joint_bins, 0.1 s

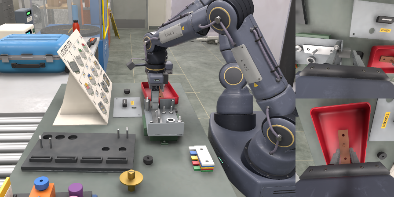R joints 25 6 7 118 -26 52 -96, 341 -347 30, 0 -1 -100, 100 7 0, 30. L joints -44 45 5 86 -18 66 56, 385 -114 66, 0 0 -100, -3 -100 0, 49. Torso joints 442. Base. Camera 515 888 505, -10 -92 -39, -100 10 2

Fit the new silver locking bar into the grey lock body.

128 129 128 129 127 126 129 0 128 128 128 128 128 128 128 112 128 128 128 128
